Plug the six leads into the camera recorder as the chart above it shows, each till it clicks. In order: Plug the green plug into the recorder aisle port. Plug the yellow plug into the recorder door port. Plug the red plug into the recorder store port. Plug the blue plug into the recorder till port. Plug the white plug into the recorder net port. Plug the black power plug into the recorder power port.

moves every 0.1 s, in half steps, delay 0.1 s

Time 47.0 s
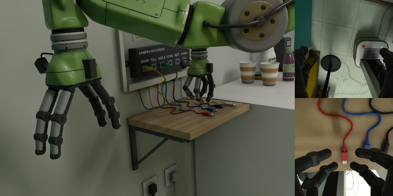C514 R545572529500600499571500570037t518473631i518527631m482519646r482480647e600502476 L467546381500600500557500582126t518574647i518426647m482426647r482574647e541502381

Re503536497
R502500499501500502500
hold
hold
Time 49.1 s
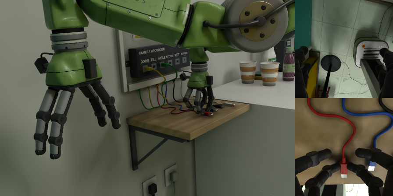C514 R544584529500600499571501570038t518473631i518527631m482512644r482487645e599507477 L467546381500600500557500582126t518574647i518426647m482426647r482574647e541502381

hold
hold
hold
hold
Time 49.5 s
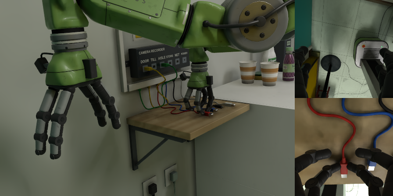C514 R544584529500600499571501570038t518473631i518527631m482512644r482487645e599507477 L467546381500600500557500582126t518574647i518426647m482426647r482574647e541502381

R503496497
R507492494
R512482491500502500500
R515472488500504500500
R517460487500516500500
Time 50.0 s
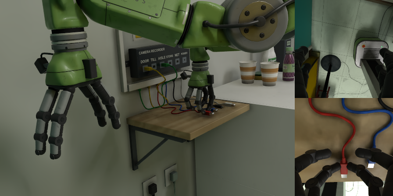C514 R545582528500600499572501570038t518473631i518527631m482512644r482487645e600507476 L467546381500600500557500582126t518574647i518426647m482426647r482574647e541502381

R518450489500530500500
R517438494500552500500e513502488 Le500498500
R514430498499570498500
R511428503499592498500
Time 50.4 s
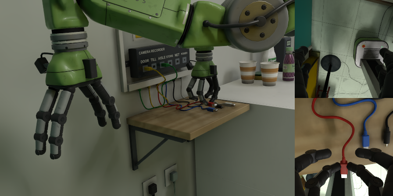C514 R549572526499600500585501553038t518473631i518527631m482512644r482487645e604505472 L467546381500600500557500582126t518574647i518426647m482426647r482574647e541502381

R507424511499604498500
R505426513498610501500
R501426518500612500500
R497428521499614498500
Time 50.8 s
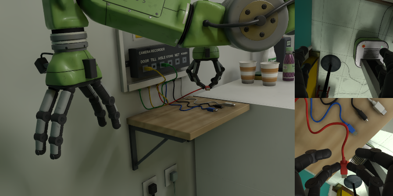C514 R550557528499600500599501486038t518473631i518527631m482512644r482487645e604503473 L467546381500600500557500582126t518574647i518426647m482426647r482574647e541502381

R494430526498612499500
R490434534500612500500
R483438539500612500500
R477448545500612500500
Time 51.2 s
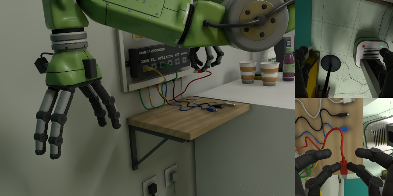C514 R549542534500600500557500418038t518473631i518527631m482512644r482487645e599500479 L467546381500600500557500582126t518574647i518426647m482426647r482574647e541502381

R472458551500612500500
R467476556500608500500e456478553
R463494557500602500500e459474550
R466510550500588500500e466486544
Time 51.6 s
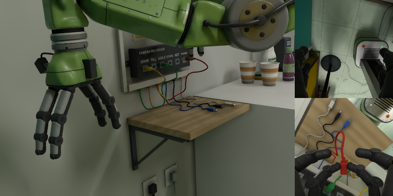C514 R543534544500600500482500402038t518473631i518527631m482512644r482487645e591496489 L467546381500600500557500582126t518574647i518426647m482426647r482574647e542502381

R469520541501570502500
R475524529502548501500
R481520522502528501500
R487516512501512502500
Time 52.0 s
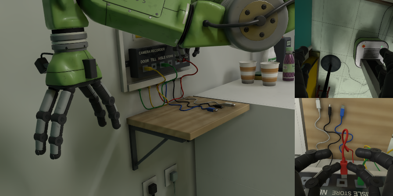C514 R536537554501600500435500424038t518473631i518527631m482512644r482487645e584495497 L467546381500600500557500582126t518574647i518426647m482426647r482574647e542502381

R493508506501504502500
R498504501
hold
hold
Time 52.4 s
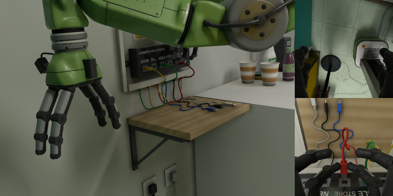C514 R533540555500600500430500428038t518473631i518527631m482512644r482487645e582497499 L467546381500600500557500582126t518574647i518426647m482426647r482574647e542502381

R497498505
R490498509
R488500509
R491500506
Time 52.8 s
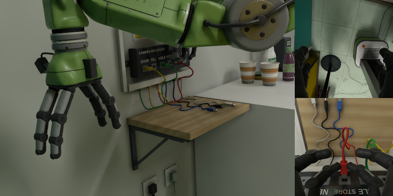C514 R532540557500600500431500428038t518473631i518527631m482512644r482487645e581496500 L467546381500600500557500582126t518574647i518426647m482426647r482574647e542502381

R495500505
R497496505
R497498505
R495498505
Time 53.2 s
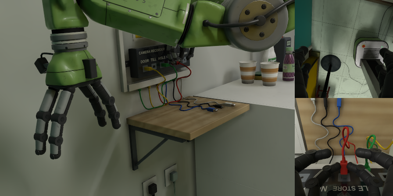C514 R530540558500600500431500428038t518473631i518527631m482512644r482487645e580496502 L467546381500600500557500582126t518574647i518426647m482426647r482574647e542502381

R494498508
R492498508
R490498509
R490500511e492486508
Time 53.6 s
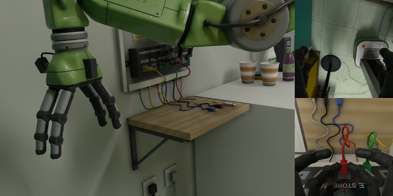C514 R529540560500600500430500428038t518473631i518527631m482512644r482487645e579495503 L467546381500600500557500582126t518574647i518426647m482426647r482574647e542502381

R490500511
R490498511
hold
hold
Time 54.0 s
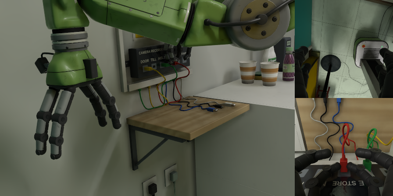C514 R528540561500600500430500428038t518473631i518527631m482512644r482487645e577493504 L467546381500600500557500582126t518574647i518426647m482426647r482574647e542502381

R499498502
R501498502
R501500502
hold
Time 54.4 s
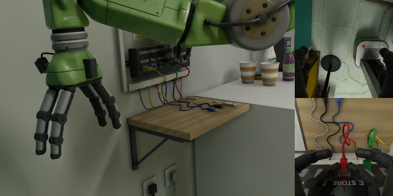C514 R528540561500600500431500428038t518473631i518527631m482512644r482487645e577493504 L467546381500600500557500582126t518574647i518426647m482426647r482574647e542502381

hold
Rm500502499r500497499
Rm500509498r500490499
Rr500491498
Rm500510499r500490500
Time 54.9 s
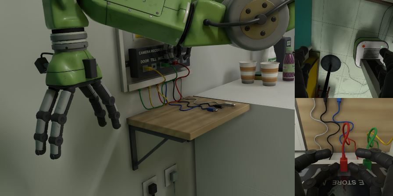C514 R528540561500600500431500428038t518473631i518527631m482516643r482482644e577493504 L467546381500600500557500582126t518574647i518426647m482426647r482574647e542502381

R503498497500502500500m500504502r500498502
Rm500500503r500502503
Rm500497503r500504502
Rm500497502
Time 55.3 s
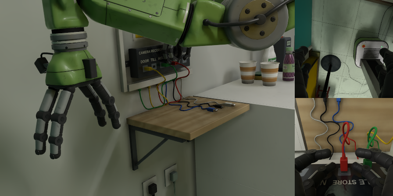C514 R528540561500600500430500429038t518473631i518527631m482522645r482478646e578493504 L467546381500600500557500582126t518574647i518426647m482426647r482574647e542502381

hold
hold
hold
hold
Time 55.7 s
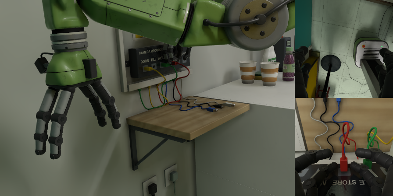C514 R528540561500600500430500429037t518473631i518527631m482520646r482480646e578493504 L467546381500600500557500582126t518574647i518426647m482426647r482574647e542502381

R509500494
R513502488
R519504485
R519504485
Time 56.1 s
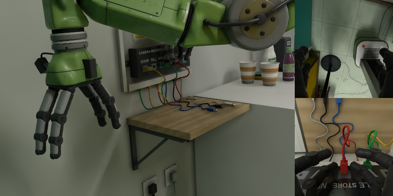C514 R529541560500600500430500429037t518473631i518527631m482520646r482480646e579494503 L467546381500600500557500582126t518574647i518426647m482426647r482574647e542502381

R515502488
R510502491
R507500494
hold
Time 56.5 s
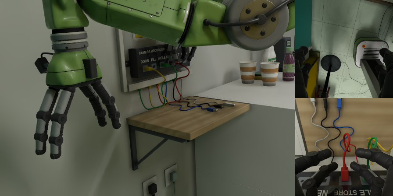C514 R532541557500600500430500429037t518473631i518527631m482520646r482480646e581496501 L467546381500600500557500582126t518574647i518426647m482426647r482574647e542502381

hold
hold
Rm500485497r500514497
Rm500482493r500518493
Rm500482492r500518492
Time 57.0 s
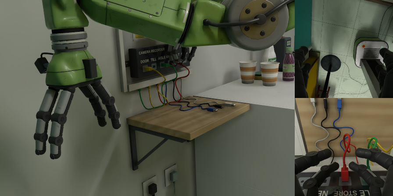C514 R532541557500600500430500429037t518473631i518527631m482513645r482486645e581496500 L467546381500600500557500582126t518574647i518426647m482426647r482574647e542502381

Rm500483491r500517491
Rm500483491r500517491
Rm500483491
hold
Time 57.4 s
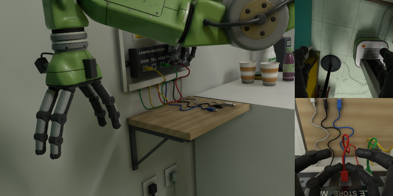C514 R532541557500600500430500429038t518473631i518527631m482509643r482491643e581496500 L467546381500600500557500582126t518574647i518426647m482426647r482574647e542502381

hold
hold
R499498502
R497498503
R495498505
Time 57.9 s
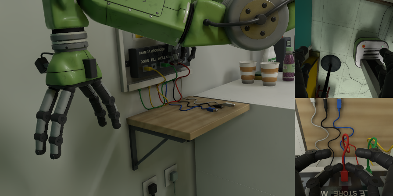C514 R532541557500600500430500429038t518473631i518527631m482509643r482491643e581496501 L467546381500600500557500582126t518574647i518426647m482426647r482574647e542502381

R492498508
R492498510
R490498511
R490498511
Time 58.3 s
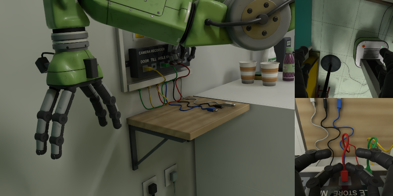C514 R531541558500600500430500429038t518473631i518527631m482509643r482491643e580496502 L467546381500600500557500582126t518574647i518426647m482426647r482574647e542502381

R489498513
hold
R494498510
R499496504
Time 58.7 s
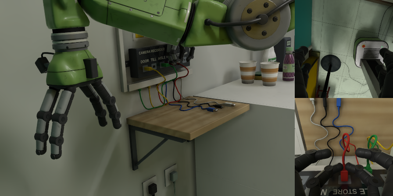C514 R530542558500600499430500429038t518473631i518527631m482509643r482491642e579495502 L467546381500600500557500582126t518574647i518426647m482426647r482574647e542502381

R502496501
R502498501
R502498501
hold
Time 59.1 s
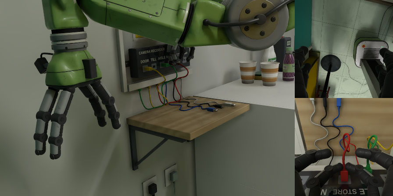C514 R531542558500600500430500429038t518473631i518527631m482509643r482491642e580496502 L467546381500600500557500582126t518574647i518426647m482426647r482574647e542502381

hold
Rm500503499r500497499
Rm500508498r500492498
Rm500508498r500492498
Rm500508498r500492498
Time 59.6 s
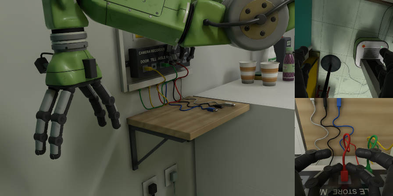C514 R531541558500600500430500429038t518473631i518527631m482512642r482489641e580496502 L467546381500600500557500582126t518574647i518426647m482426647r482574647e542502381

Rm500510500r500492501
R503498497m500505503r500496504
Rm500499503r500501503
Rm500496503r500503503
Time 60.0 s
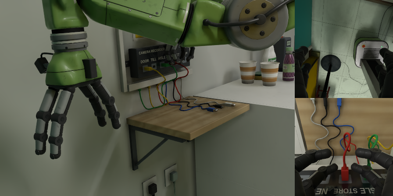C514 R531541559500600500430500429038t518473631i518527631m482522642r482479642e580496502 L467546381500600500557500582126t518574647i518426647m482426647r482574647e542502381

Rm500498503r500501503
hold
hold
R503496497
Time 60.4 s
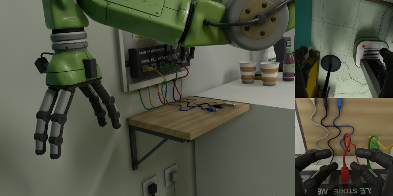C514 R531541558500600500430500429038t518473631i518527631m482520646r482480646e580496502 L467546381500600500557500582126t518574647i518426647m482426647r482574647e542502381

R508492492
R515486486
R520482480500496500500
R528476474500482500500
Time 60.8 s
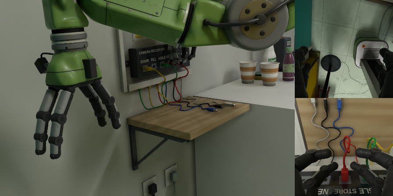C514 R532540557500600500430500428038t518473631i518527631m482520646r482480646e581496500 L467546381500600500557500582126t518574647i518426647m482426647r482574647e542502381

R535474468500466500500
R544476462500446500500
R549484458499426498500
R551502458499406498500
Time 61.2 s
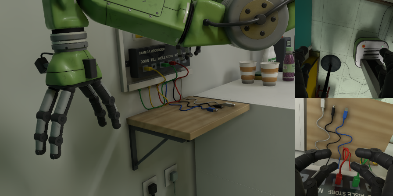C514 R540535550499600501454500411038t518473631i518527631m482520646r482480646e587494494 L467546381500600500557500582126t518574647i518426647m482426647r482574647e542502381

R550518460499394498500e539512459
R545536466500386500500
R539548473500386500500
R530556482499386498500
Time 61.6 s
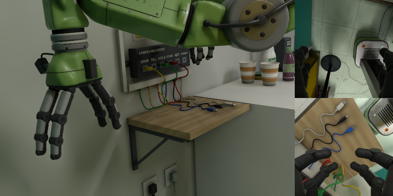C514 R549540542499600501528501404038t518473631i518527631m482520646r482480646e596496485 L467546381500600500557500582126t518574647i518426647m482426647r482574647e542502381

R523562486499386498500
R516564492500386500500
R513566495500386500500
R508564500500386500500
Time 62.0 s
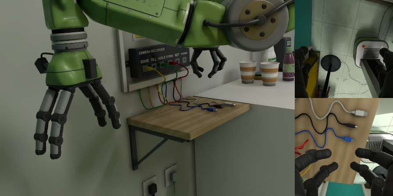C514 R553553540500600500589500455038t518473631i518527631m482520646r482480646e600498480 L467546381500600500557500582126t518574647i518426647m482426647r482574647e542502381

R505564503500386500500
R500560506501392502500
R496556507501402502500
R494544510502420501500
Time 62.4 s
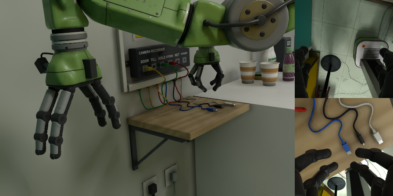C514 R554566541500600499595500531038t518473631i518527631m482520646r482480646e601501480 L467546381500600500557500582126t518574647i518426647m482426647r482574647e542502381

R494532510502440501500
R495520505501464502500
R497512503500482500500
hold
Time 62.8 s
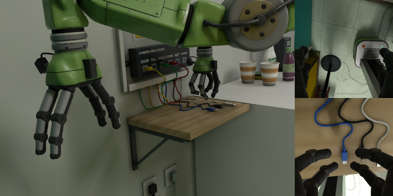C514 R552572543500600499577500564038t518473631i518527631m482520646r482480646e599502482 L467546381500600500557500582126t518574647i518426647m482426647r482574647e542502381

R500500500
hold
hold
R502514499e499494502
R502528499
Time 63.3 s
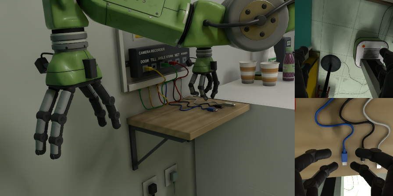C514 R552573543500600500576500565038t518473631i518527631m482520646r482480646e599502482 L467546381500600500557500582126t518574647i518426647m482426647r482574647e542502381

R502536499
R502536499
R502528501
R502522499
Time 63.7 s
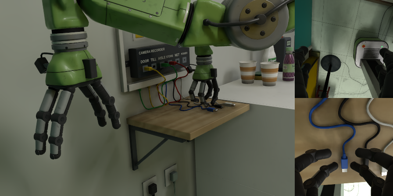C514 R552580543500600499576500565038t518473631i518527631m482520646r482480646e598504483 L467546381500600500557500582126t518574647i518426647m482426647r482574647e542502381

R502514499
R501510498
hold
R502502499
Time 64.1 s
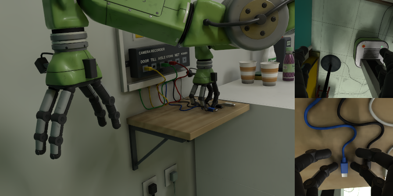C514 R552584543500600499576500565038t518473631i518527631m482520646r482480646e598505483 L467546381500600500557500582126t518574647i518426647m482426647r482574647e542502381

hold
R502500499
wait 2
Rm500486497r500516496
Rm500482493r500518493
Rm500482492r500518492
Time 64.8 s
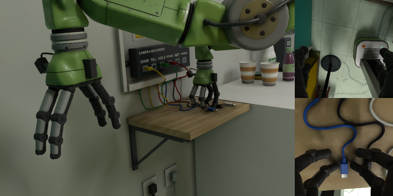C514 R552584543500600500576500565037t518473631i518527631m482517646r482483646e598505483 L467546381500600500557500582126t518574647i518426647m482426647r482574647e542502381

Rm500482492r500518492
Rm500482492r500517492
hold
hold
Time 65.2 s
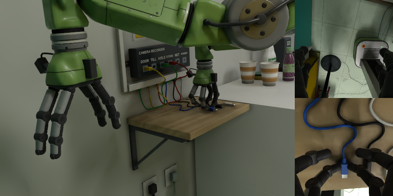C514 R552584543500600500576500565038t518473631i518527631m482513644r482488644e598505483 L467546381500600500557500582126t518574647i518426647m482426647r482574647e542502381

hold
hold
R503496497
R507490494
R510480489
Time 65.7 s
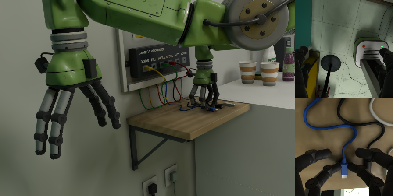C514 R552584543500600500576500565038t518473631i518527631m482513644r482488644e598505483 L467546381500600500557500582126t518574647i518426647m482426647r482574647e542502381

R512472484500504500500
R510460481500516500500
R507450478500530500500
R502438477500550500500
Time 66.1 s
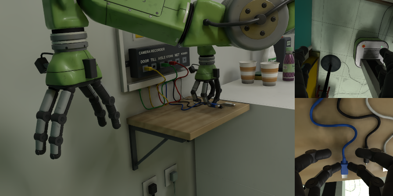C514 R554578540500600500579500562038t518473631i518527631m482513644r482488644e601504480 L467546381500600500557500582126t518574647i518426647m482426647r482574647e542502381

R496430476500570500500
R488426478498590501500
R483428482498602501500
R477428483498608499500
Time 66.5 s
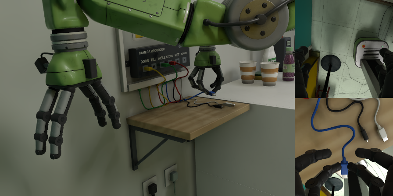C514 R553564535499600500598501519038t518473631i518527631m482513644r482488644e603501476 L467546381500600500557500582126t518574647i518426647m482426647r482574647e542502381

R473428484498610499500
R470430487500610500500
R464434489500610500500
R458436490498610501500
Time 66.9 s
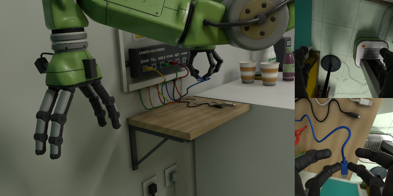C514 R547550533500600501583501444038t518473631i518527631m482513644r482488644e600499477 L467546381500600500557500582126t518574647i518426647m482426647r482574647e542502381

R453440494498612501500
R446448498498612501500
R440458501500610500500
R434474509500606500500e446482531
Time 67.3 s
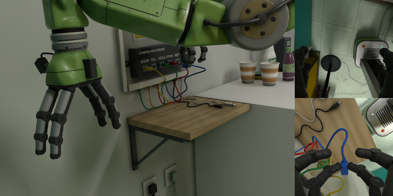C514 R537538531500600500518501402038t518473631i518527631m482513644r482488644e593496482 L467546381500600500557500582126t518574647i518426647m482426647r482574647e542502381

R434490515498602501500e446478533
R442506521498588501500
R452518523500570500500
R464522522501546502500
